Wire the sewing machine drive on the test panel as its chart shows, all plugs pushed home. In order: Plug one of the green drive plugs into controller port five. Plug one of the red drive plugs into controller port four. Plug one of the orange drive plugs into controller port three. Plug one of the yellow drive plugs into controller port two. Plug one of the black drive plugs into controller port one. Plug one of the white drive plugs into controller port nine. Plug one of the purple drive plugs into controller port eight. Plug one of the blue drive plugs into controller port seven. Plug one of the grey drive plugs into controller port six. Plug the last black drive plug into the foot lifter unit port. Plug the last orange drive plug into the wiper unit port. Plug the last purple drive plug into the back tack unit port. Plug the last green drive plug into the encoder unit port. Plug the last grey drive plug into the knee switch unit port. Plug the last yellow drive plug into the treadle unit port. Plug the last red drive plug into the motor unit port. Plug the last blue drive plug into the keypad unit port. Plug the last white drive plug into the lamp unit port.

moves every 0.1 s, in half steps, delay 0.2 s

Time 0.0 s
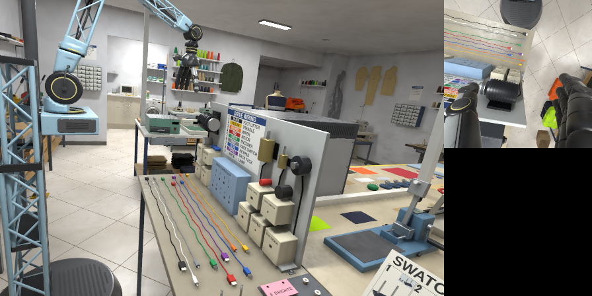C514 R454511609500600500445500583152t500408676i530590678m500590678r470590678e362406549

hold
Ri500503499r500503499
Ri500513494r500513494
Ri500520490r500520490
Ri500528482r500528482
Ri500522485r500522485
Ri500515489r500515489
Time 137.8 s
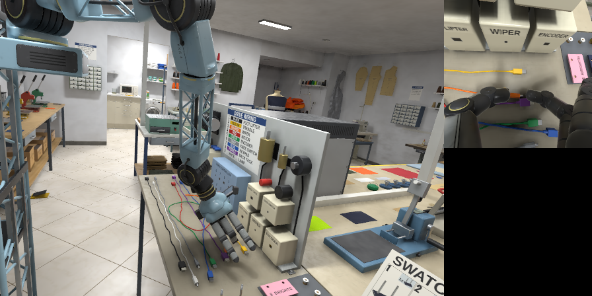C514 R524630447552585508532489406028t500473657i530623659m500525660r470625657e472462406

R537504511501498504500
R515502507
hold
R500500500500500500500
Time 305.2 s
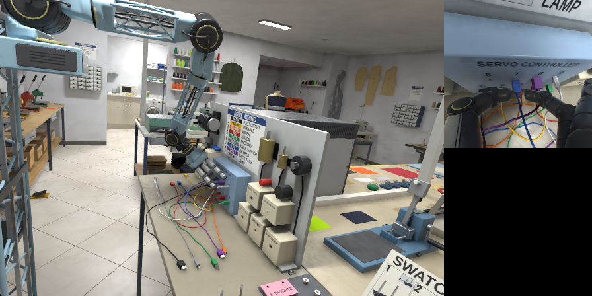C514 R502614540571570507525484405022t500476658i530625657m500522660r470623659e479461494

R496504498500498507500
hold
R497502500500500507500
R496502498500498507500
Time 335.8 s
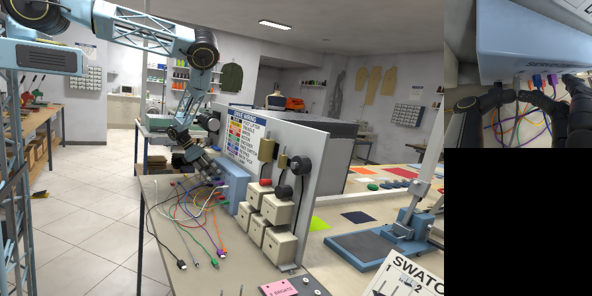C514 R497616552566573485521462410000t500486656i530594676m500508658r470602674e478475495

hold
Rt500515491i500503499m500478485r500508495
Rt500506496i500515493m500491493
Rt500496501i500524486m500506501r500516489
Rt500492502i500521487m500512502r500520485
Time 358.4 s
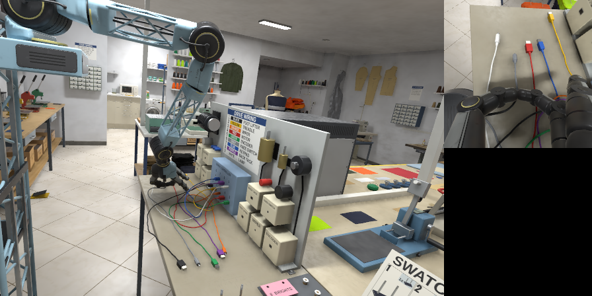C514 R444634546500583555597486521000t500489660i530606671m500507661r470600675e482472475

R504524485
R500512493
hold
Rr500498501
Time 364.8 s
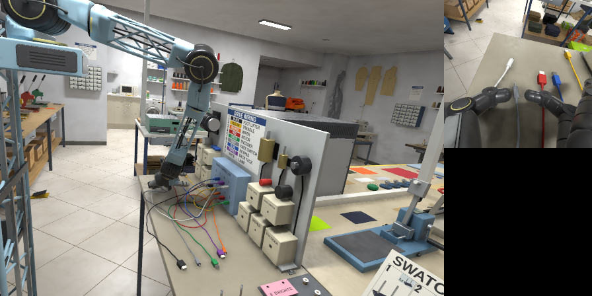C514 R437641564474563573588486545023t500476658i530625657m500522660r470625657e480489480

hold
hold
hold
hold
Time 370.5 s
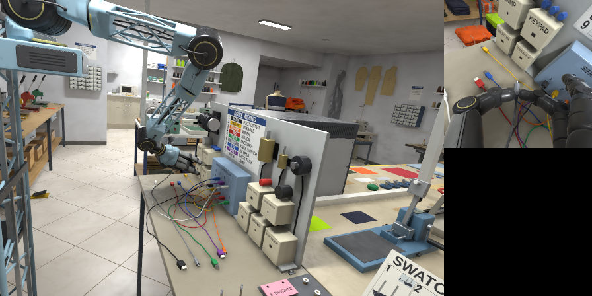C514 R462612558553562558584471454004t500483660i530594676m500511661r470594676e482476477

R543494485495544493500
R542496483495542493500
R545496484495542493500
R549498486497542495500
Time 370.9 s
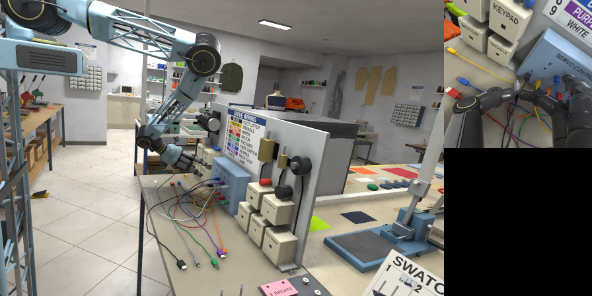C514 R471610554570561538566466433004t500483660i530594676m500511661r470594676e481481478

R556502490495538496500
R561508494495534496500i500499501m500472480
R565516499496526498500m500472479
R563520503499518498500m500470478
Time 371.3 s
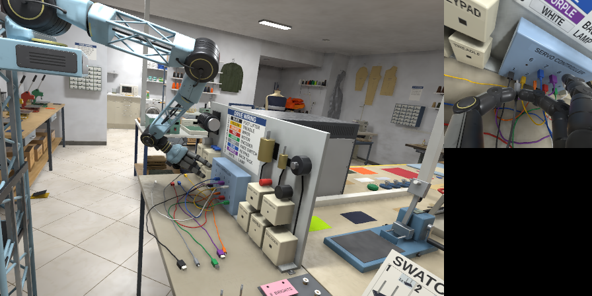C514 R481611550579559516545462419004t500483660i530594676m500511661r470594676e480486479

R552514505499510498500
R537506508i500501500
R519500506
R507500503t500518487i500499500m500474482r500498501
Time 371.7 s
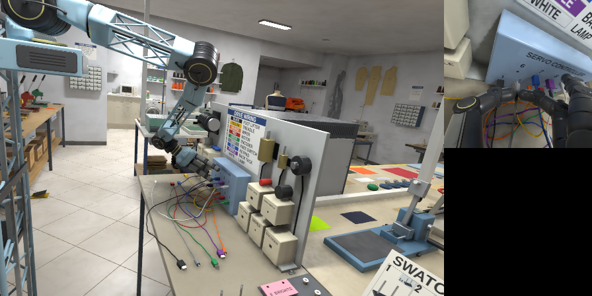C514 R493614551581559506535461415004t500483660i530594677m500511661r470594676e480489480

Rt500515490i500496501m500479486r500495502
Rt500511493m500484491
Rr500498501
R501500502500502500500i500501500r500502500
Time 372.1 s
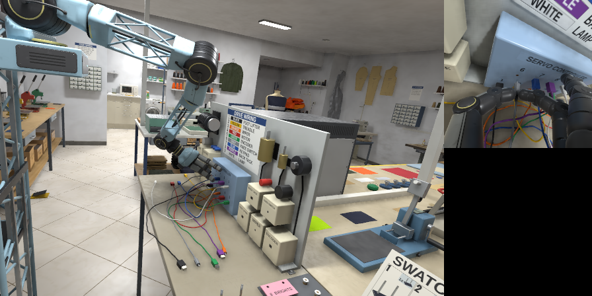C514 R495614551581558506535461415004t500483660i530592677m500511661r470592677e480488480

R501500502500506500500
R501498504500508500500i500503499r500503499
R502498506500508500500
R503498505500510500500
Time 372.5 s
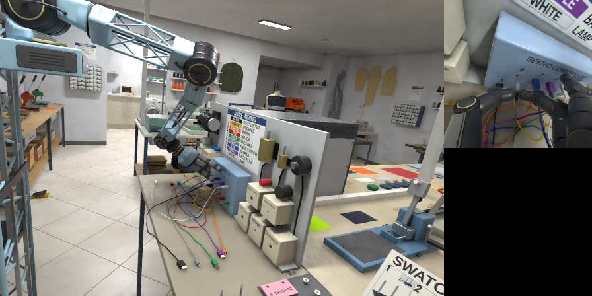C514 R495614552581559504533461414004t500483660i530592677m500511661r470593677e480489480

R503500505500510500500
R502500506500510500500
R501500504500510500500
R501500504499510498500
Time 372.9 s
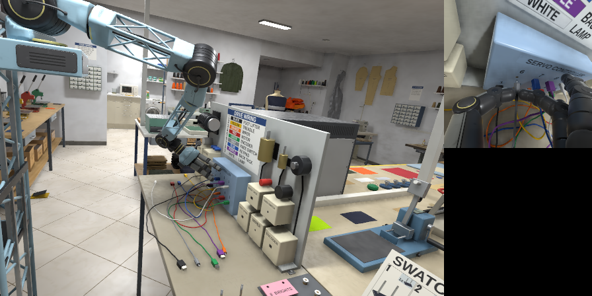C514 R495614553581559499527461412004t500483660i530594677m500511661r470594677e479490482

R502500503500510500500
R503500505500508500500
R508498504
R511500505
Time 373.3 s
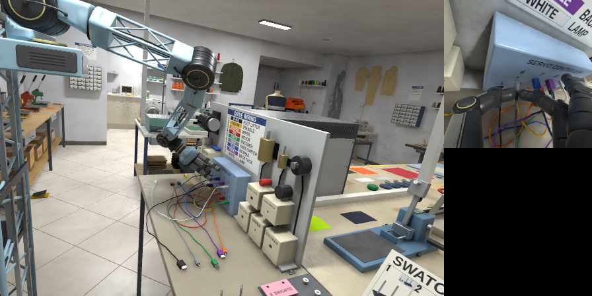C514 R496614553581559494521461410004t500483660i530594677m500511661r470594677e478493484

R511500505
R507500503
Rt500512492m500483489
Rt500514491m500480487
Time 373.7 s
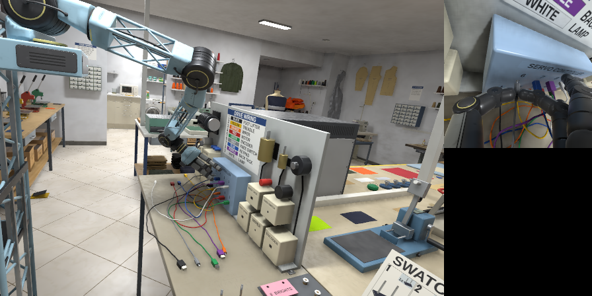C514 R497614554581558492520461410004t500483660i530594677m500511661r470594677e478493485

Rt500515490m500477485
Rt500517488m500475482
Rt500520486m500471478
R504498499m500470477
R505496497
R507496493
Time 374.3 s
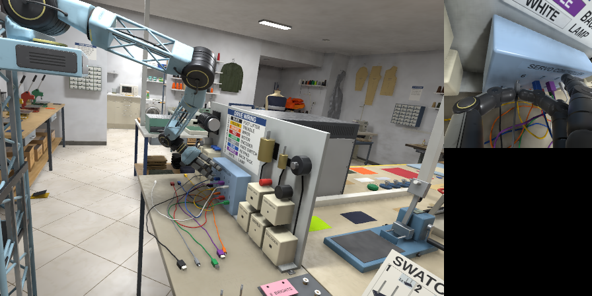C514 R497614554581558492520461410004t500483660i530594677m500511661r470594677e478493485

R509496492
R510494493
R510494498
R512498499
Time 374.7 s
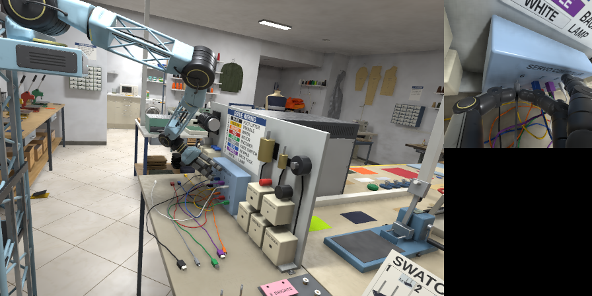C514 R498614554581559493521461410004t500484659i530594677m500511662r470594677e478492484

hold
R510502498
R509504499m500469475
R508502497
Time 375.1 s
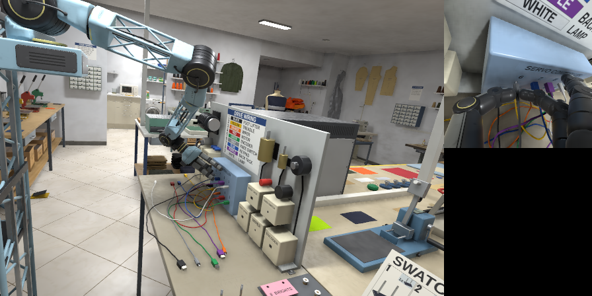C514 R498613554581559493521461410004t500484659i530594677m500512662r470594677e478492484

R506498498
hold
hold
R505500497
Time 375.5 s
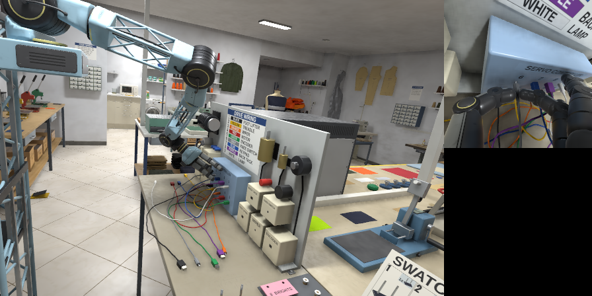C514 R498613554581559493521461410004t500484659i530594677m500512662r470594677e478492484

hold
hold
Rt500510495m500482489
Rt500499500m500499500
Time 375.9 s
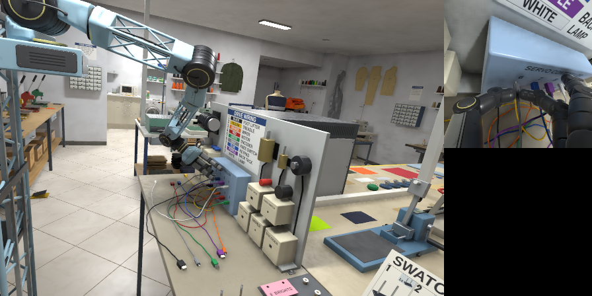C514 R498613553581559493521461410004t500484659i530594677m500512662r470594677e478492484

Rm500501500
Rt500499500
Rt500499500m500502500
Rt500498500m500502500
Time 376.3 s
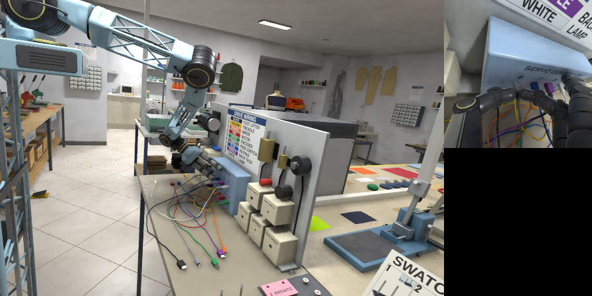C514 R499613553581558493520461410005t500483659i530594677m500511663r470594677e478492484

R498500501t500495500i500502499m500505500r500502499
Rt500492500i500516492m500509499r500516491
Rt500495499i500520489m500507498r500523487
Rt500498499i500520488m500504498r500523485
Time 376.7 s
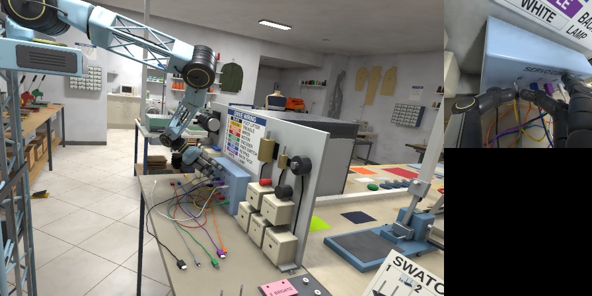C514 R499613553581558493520461410009t500482659i530594677m500514662r470594677e478492483

Ri500515490r500516489
Ri500512491
Ri500508493r500508493
Rr500505496
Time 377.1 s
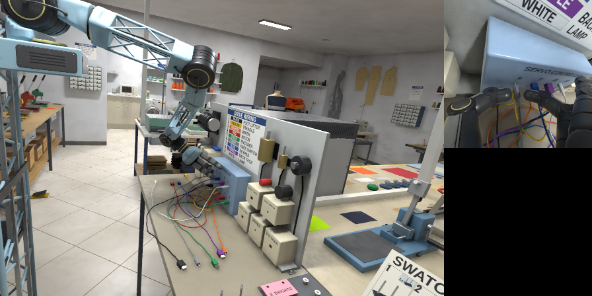C514 R499613553581558493520461410020t500477658i530616664m500520660r470617663e478492484

Ri500504496r500505496
Ri500505496
Ri500503497
R499500498500502503500i500504496
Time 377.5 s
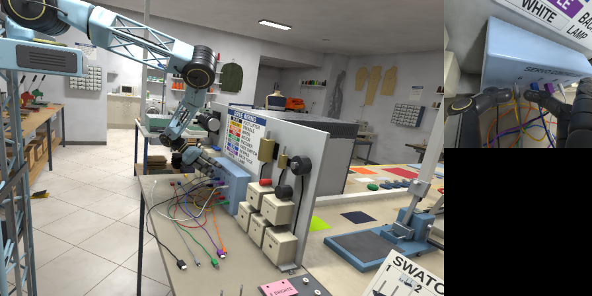C514 R499613553581558493520461410020t500477658i530621661m500520660r470623658e478492484

R496502498499502506500i500501499
R496502498500502507500i500501499
R496502498500502507500
R498500497499504506500
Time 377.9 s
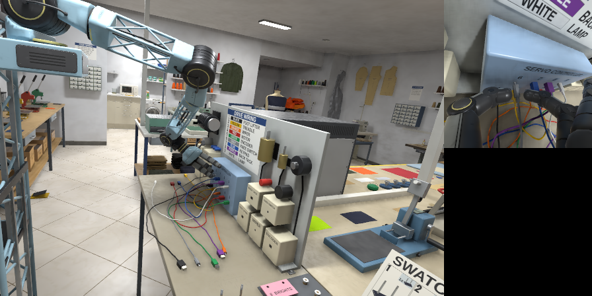C514 R499613553580560492520461410020t500477658i530624657m500520660r470623658e478492483

R498502497499502506500e500506490
R497502500499502506500
R496502498500502507500
R498502497500502507500
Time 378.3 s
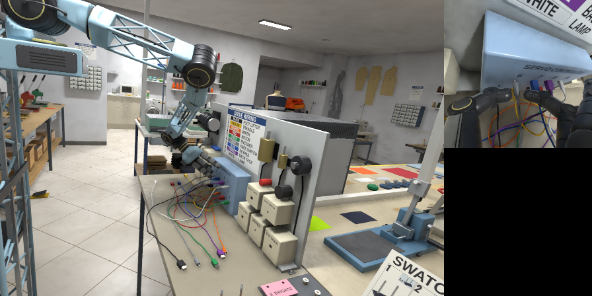C514 R498614553577563490520461410020t500477658i530624657m500520660r470623659e479491482

R498502497500502507500
R499502498497502507500
R497502500497502507500
R497502500499502506500
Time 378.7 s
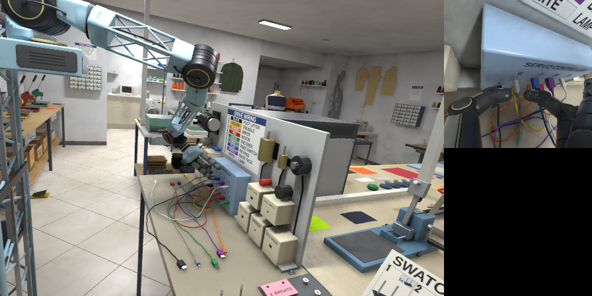C514 R497615552574567489521462410020t500477658i530624657m500520660r470623659e479491480

R498502497499504506500
R497502495500504507500
R496502498500502507500
R497502500499502506500
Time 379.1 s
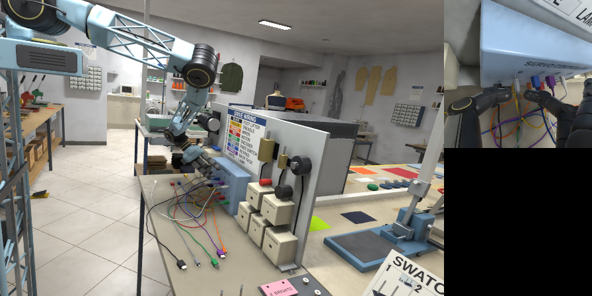C514 R497615552571569487521462410020t500477658i530624657m500520660r470623659e479491479

R497502500499502506500
R497502500499502506500
R498500497499502506500
hold
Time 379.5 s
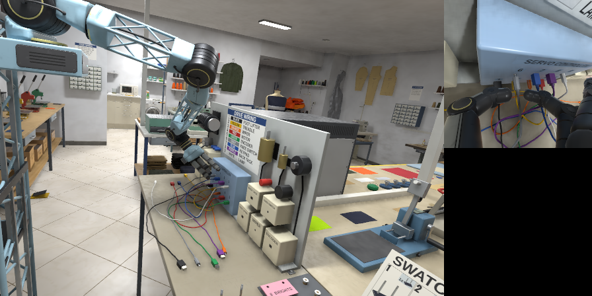C514 R496616551568572485521462410020t500477658i530624657m500520660r470623659e479491478

hold
hold
R502504496t500503501m500496500
R505508494t500505501m500495500
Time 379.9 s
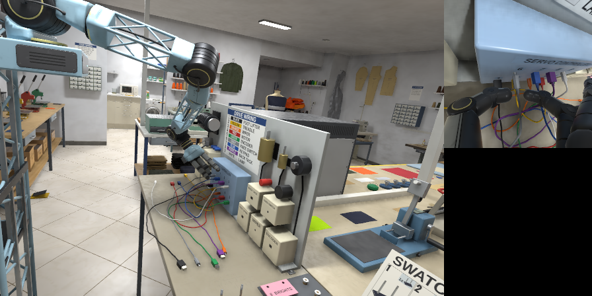C514 R496616551566574484521462410020t500477658i530624657m500520660r470623659e480491478

R505508494t500505500m500495500
Rt500505500m500495500
Rm500495500
R500498500t500503500m500495500
